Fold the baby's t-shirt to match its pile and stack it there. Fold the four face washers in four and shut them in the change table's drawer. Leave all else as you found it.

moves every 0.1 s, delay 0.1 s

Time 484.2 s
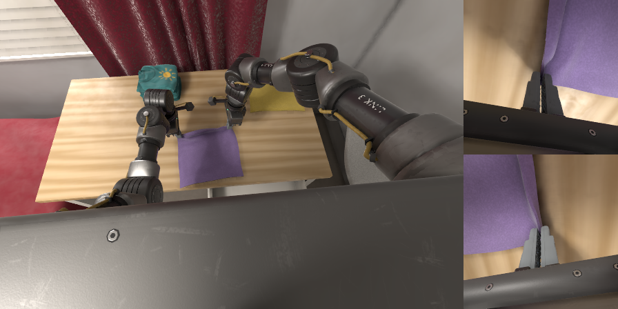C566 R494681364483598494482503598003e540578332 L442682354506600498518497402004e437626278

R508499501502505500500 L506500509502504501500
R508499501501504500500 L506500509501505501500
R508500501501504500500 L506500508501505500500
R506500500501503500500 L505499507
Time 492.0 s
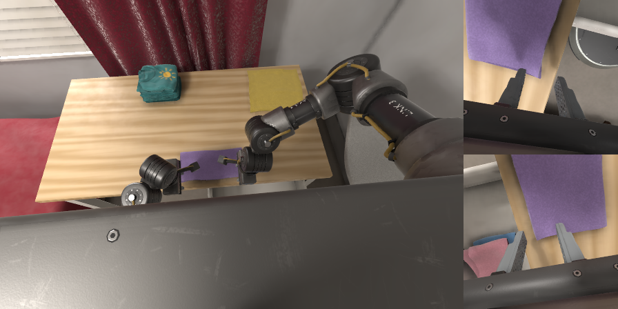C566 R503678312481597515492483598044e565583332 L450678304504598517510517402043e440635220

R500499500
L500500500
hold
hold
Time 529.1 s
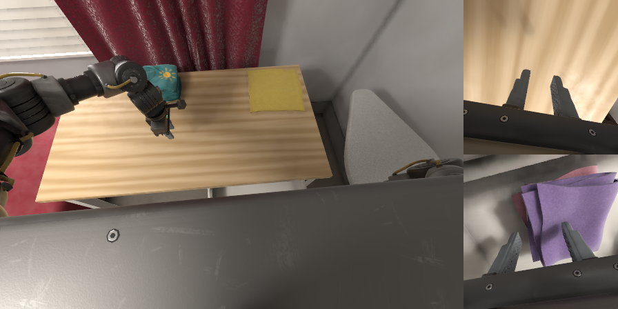C566 R545710276476597506403477490062e617609283 L438667348506600504510503401031e389578311

R498484500
R498484500502500499500
R498483499503500499500
R496483499504501499500
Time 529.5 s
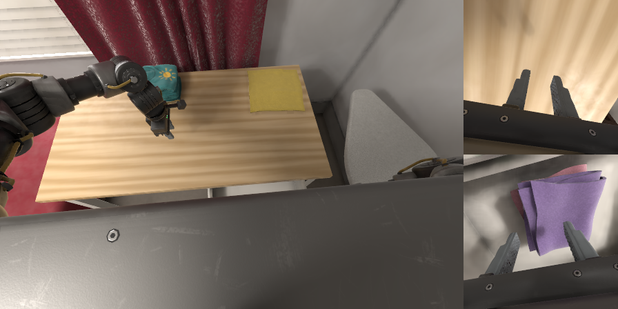C566 R544704276478597509403479490065e619607283 L438667348506600504510503401031e389578311

R494482500504501499500
R494482501504501499503
R492481502504501499500
R491480502505501500504
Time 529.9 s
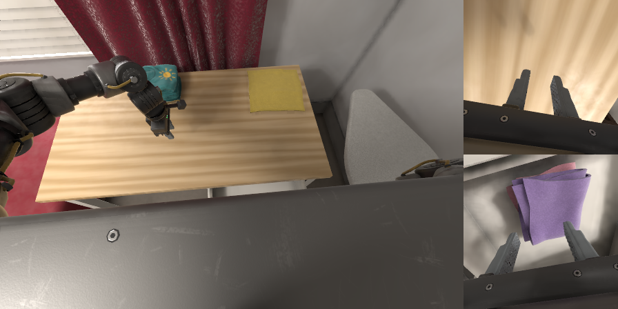C566 R542696276480597514402481490065e620607282 L438667348506600504510503401031e389578311

R488480502505501500500
R488480502505501500500
R486479502505501500500
R487480502504501499500e487511501
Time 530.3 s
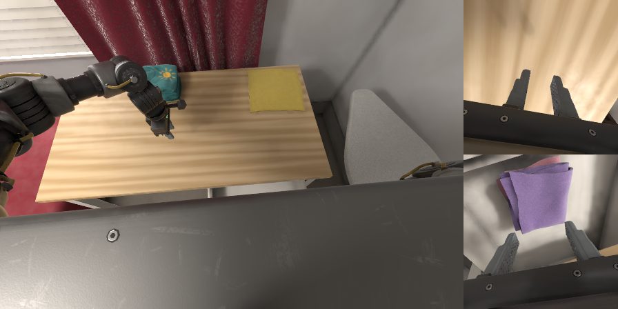C566 R537688277480596521402482490069e619608281 L438667348506600504510503401031e389578311

R492487502503500499500
hold
hold
hold
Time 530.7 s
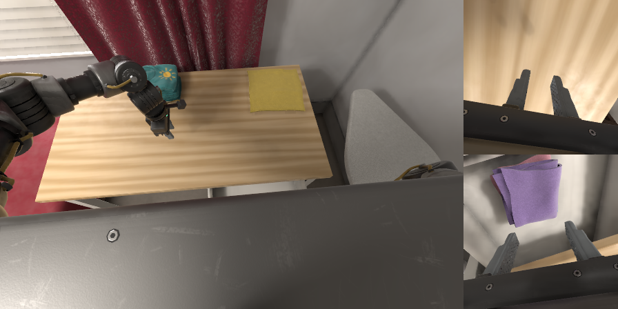C566 R535683277481595524402483490069e616611281 L438667348506600504510503401031e389578311

hold
R499492507500504503500
R499485514501507505500
R500481518501509506500
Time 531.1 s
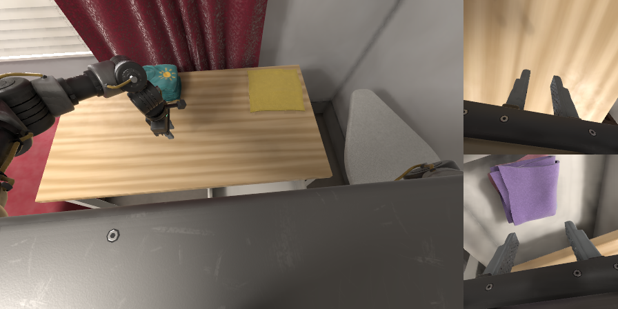C566 R534682279479595525402480493069e616610282 L438667349506600504510503401031e389578311

R499482518501509507500
R500488519501509507500
R499494518501509506500
R500498518500509505500
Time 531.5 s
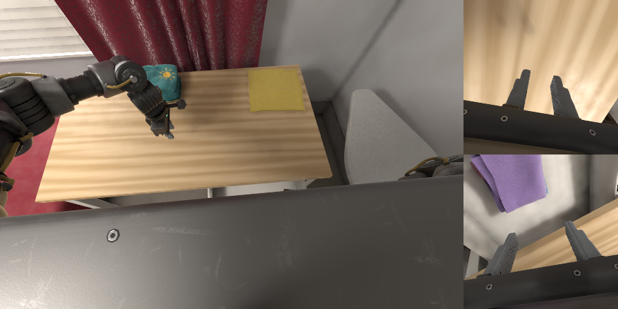C566 R534676287474592529404472505069e620606284 L438667348506600504510503401031e389578311

R499498518500510506500
R500498525500512507500
R500499530500515509500
R501500535500517510500
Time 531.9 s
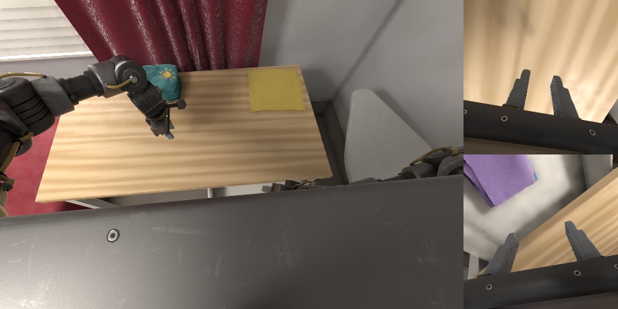C566 R534675296471590534409463519069e622602288 L438667348506600504510503401031e389578311

R500500535499518511500
R500499536498517510500
R500499536497517510500
R500500536497517510500
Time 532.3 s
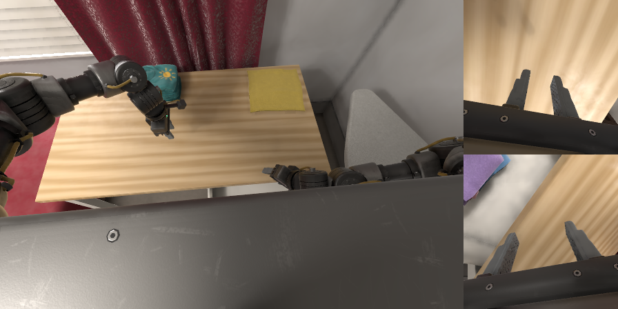C566 R534675310467586540423452541069e623598291 L438667348506600504510503401031e389578311

R500500536496517510500e498491512
R501500535496517510500e498491513
R501499536495517510500e497492512
R501500535495517510500e497495510
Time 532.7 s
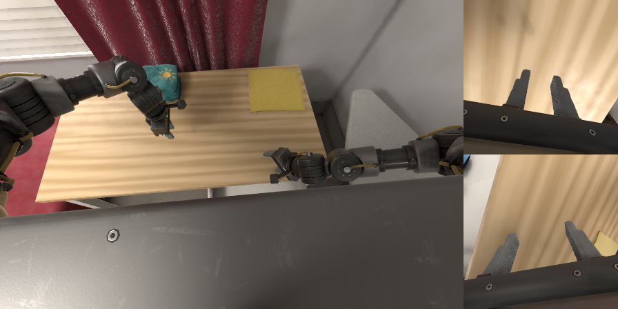C566 R534675324465583543442445560069e622594296 L438667348506600504510503401031e389578311

R500499536494517510500
R500499536494517509500
R501499536494516509500
R501500536494516509500
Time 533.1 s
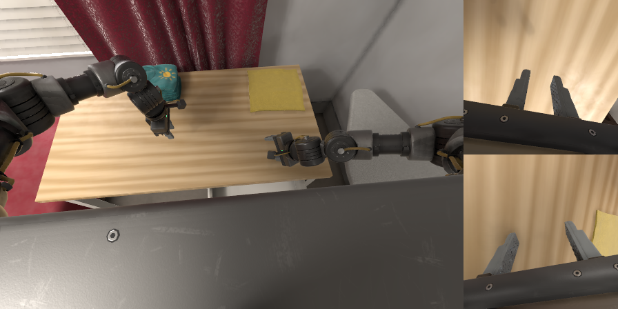C566 R534675339465582545466444576069e620593300 L438666348506600504510503401031e389578311

R501499535493517509500
R500499535493517509500
R501499535493517509500
R501500535492517508500
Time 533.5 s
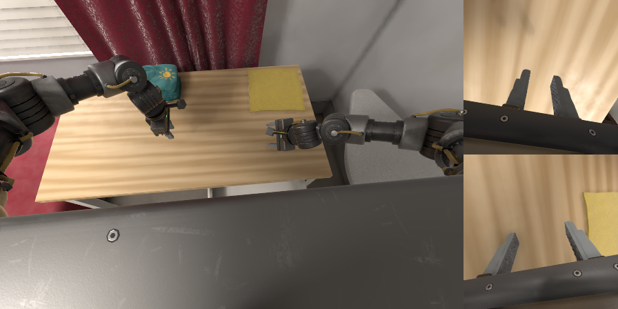C566 R534675353465582545492449586069e617592304 L438666348506600504510503401031e389578311

R501499533492516507500e487498513
R501499522495511505500e491497510
hold
hold
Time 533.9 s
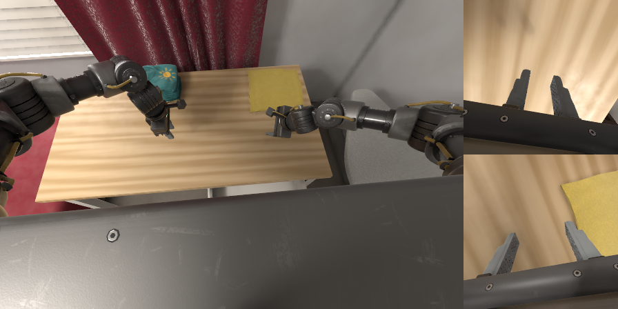C566 R535675364466583545512457589069e613592308 L438667348506600504510503401031e389578311

R500500499
hold
R500500507498503501500
R500500521495510504500
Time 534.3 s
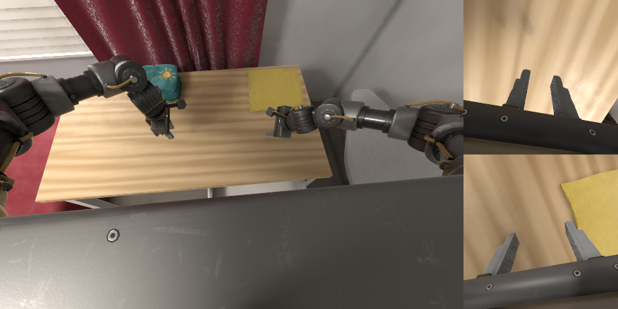C566 R535675364466583545513457589069e612592309 L438667349506600504510503401031e389578311

R500499528494513506500
R500500524494512506500
R500500519495510504500
R501499517496509504500
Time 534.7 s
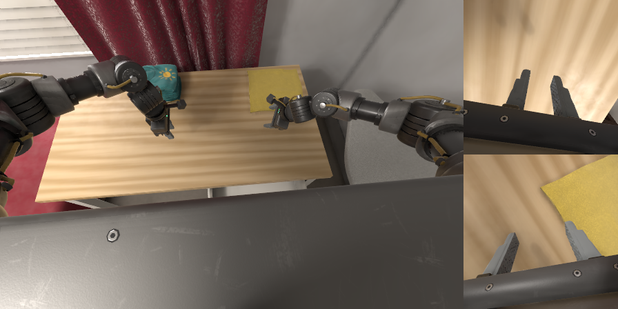C566 R535675374467584543530466589069e608592311 L438667348506600504510503401031e389578311

R501499517496509504500
R501499517496509504500
R500499518496509503500
R500500518495509503500
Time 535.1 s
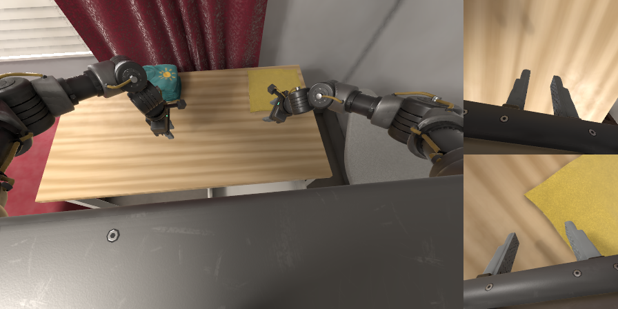C566 R535675381468584543543473586069e604593314 L438667348506600504510503401031e389578311

R500500517495509503500
R501500516496509504500
R501500516496509504500
R501500517496509503500
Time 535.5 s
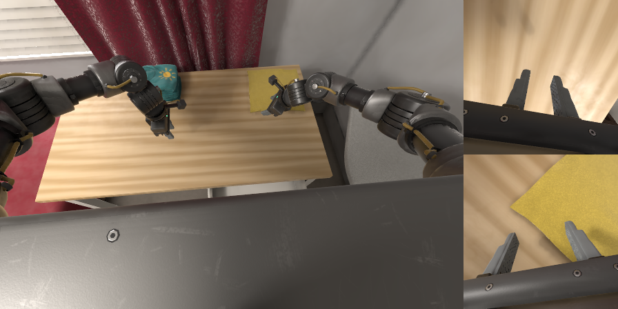C566 R535675388468585541555481582069e599593317 L438667348506600504510503401031e389578311

R500499517495510503500
R500499517496510503500
R500500517496509503500
R500500516496509503500
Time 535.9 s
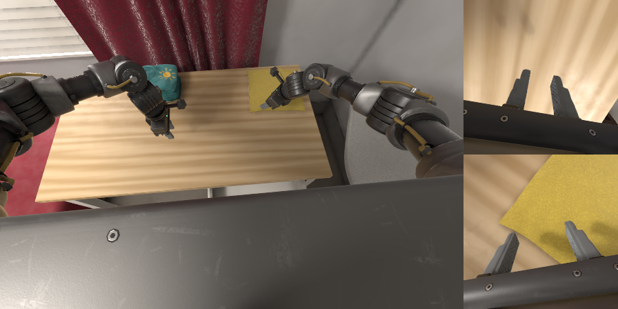C566 R535675395470587540566488574069e593593320 L438667348506600504510503401031e389578311

R501501516496510503500
R501503516496510503500
R501504516496510503500
R501505516496510503500
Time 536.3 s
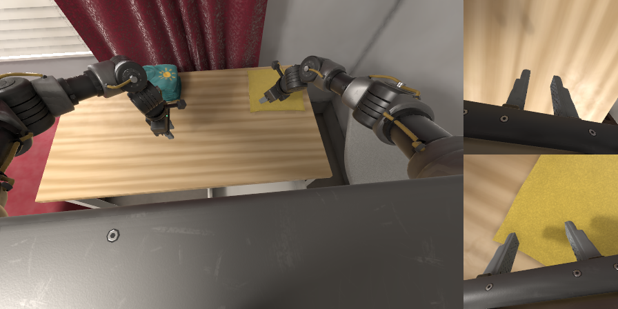C566 R535676401471588539576496565069e585592323 L438667348506600504510503401031e389578311

R500506513497508502500
R500508507
R500511501
R501512499
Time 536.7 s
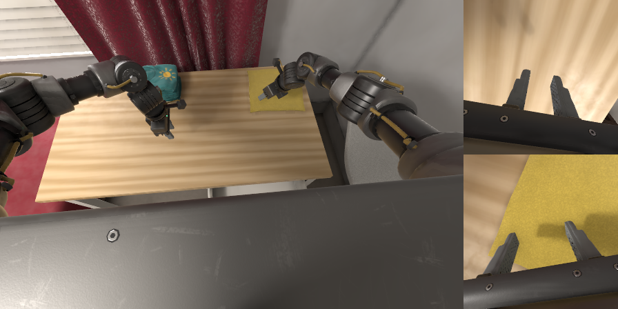C566 R536679405473588538581500559069e576591326 L438667348506600504510503401031e389578311

R501512499
R500513500
R499510500
hold
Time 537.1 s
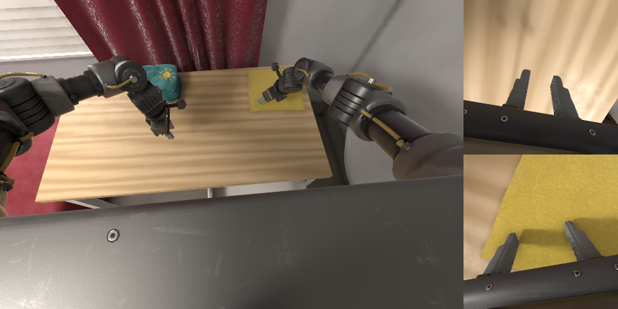C566 R535684405473588538581500559069e570592326 L438667348506600504510503401031e389578311

hold
hold
hold
R500501500
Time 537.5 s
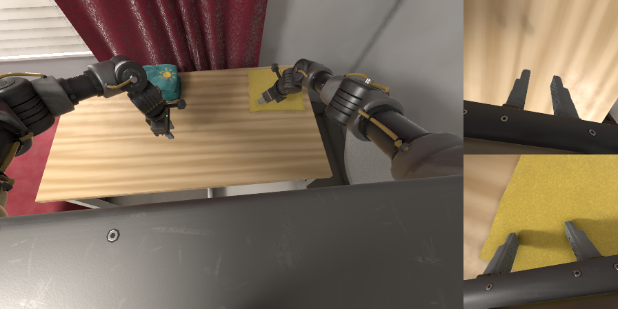C566 R536684405473588538581500559069e569592326 L438667348506600504510503401031e389578311

R499501499
R494500493
R488501487
R484500483
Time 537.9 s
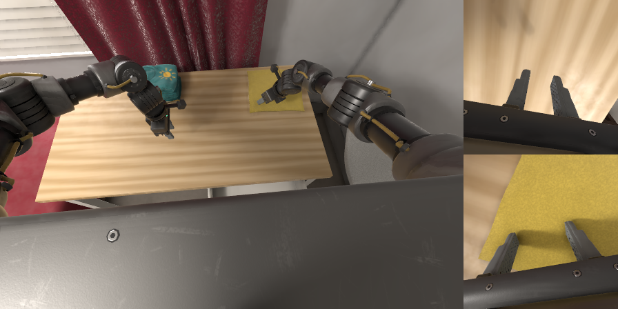C566 R534684404473588538581500559069e570593326 L438667348506600504510503401031e389578311

R483500481e516507492
R481500478500499501500
R479501477
R478501477
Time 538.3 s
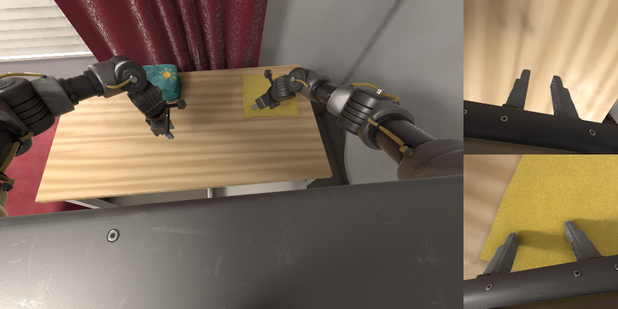C566 R527684396472588538581500559069e577597322 L438667348506600504510503401031e389578311

R477500476500499500500
R476500474
R474500473
R474501472
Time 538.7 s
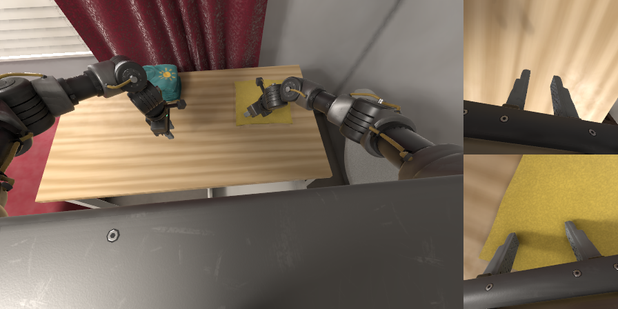C566 R518684386472588538580500559069e580601319 L438667348506600504510503401031e389578311

R473500471500499500500
R473501470
R472500470500499501500
R472500470500499501500e493508494
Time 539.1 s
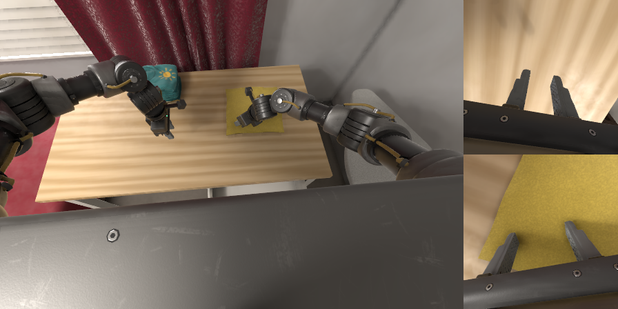C566 R508684375472588538580499560069e579605315 L438667348506600504510503401031e389578311

R472500470
R472501470500499500500
R472501470
R471500470500498500500
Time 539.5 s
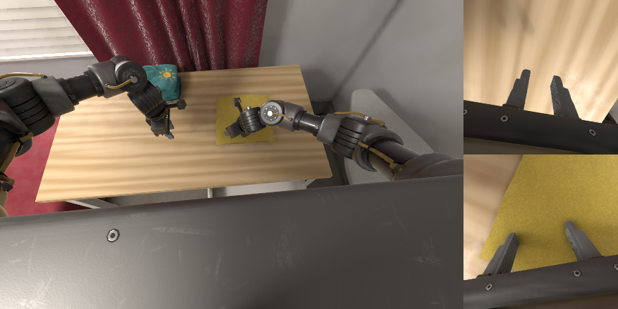C566 R496685362471588538579500561069e576609312 L438667348506600504510503401031e389578311

R472500470
R473500470
R474501471501499501500
R474500472
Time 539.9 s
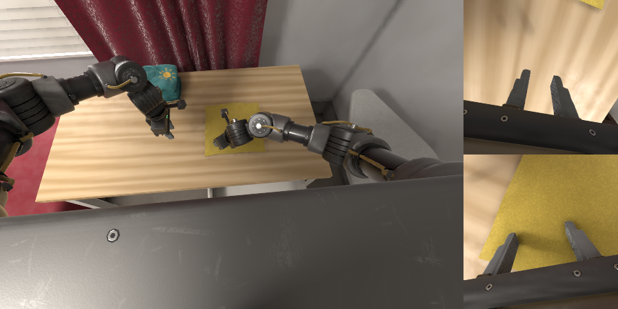C566 R485685350470588538578500562069e571613308 L438667348506600504510503401031e389578311

R475500473e485506494
R475500473e483505495
R477500475
R478500476500499501500
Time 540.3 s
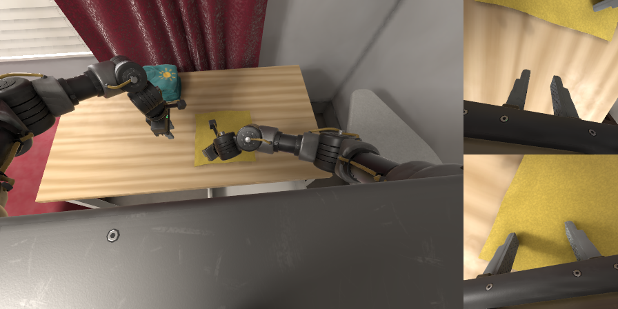C566 R475684340469587538578500563069e565616305 L438667348506600504510503401031e389578311

R480501477
R480500479
R482500480
R483500482501499500500
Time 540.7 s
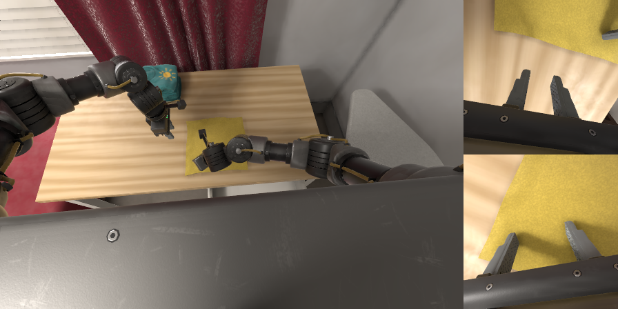C566 R467684331468587538577500563069e559618303 L438667348506600504510503401031e389578311

R485501484
R490500490
hold
R500500499
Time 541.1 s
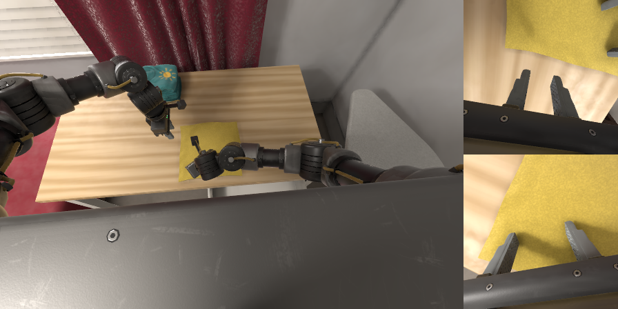C566 R462684325468587539577499564069e555619301 L438667348506600504510503401031e389578311

hold
hold
hold
R501494501
R503487503
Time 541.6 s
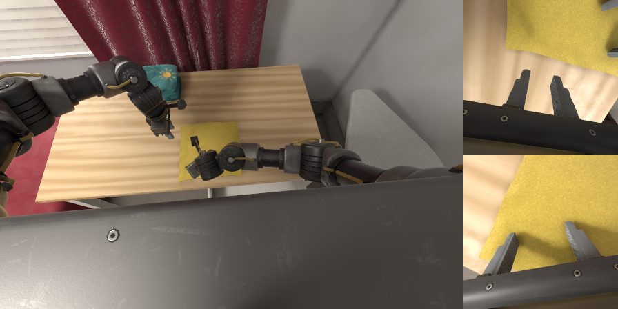C566 R462684325468587539577499564069e554619301 L438667348506600504510503401031e389578311

R504484505
R505486506500500500497e505500502
R506488507499496499500e504499502
R509490510498491497500e504499502
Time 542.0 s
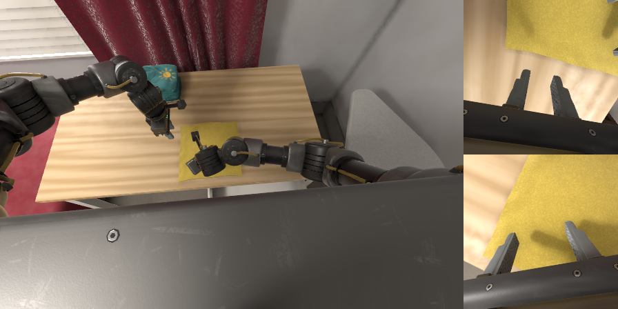C566 R464678327468587538576500564066e556620301 L438667348506600504510503401031e389578311

R512491512497489497497e504498503
R514492514497488497494
R516492517497488497500
R518493518497489496497
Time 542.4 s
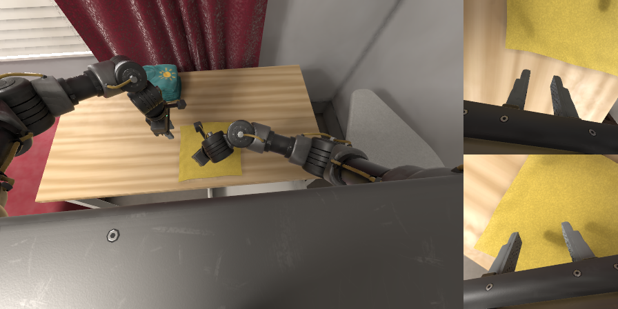C566 R469675332466589530565499576060e558619302 L438667348506600504510503401031e389578311

R519493519498489496500
R519494519498489496496
R520495520497488496500
R520496521497489496497 L501500501
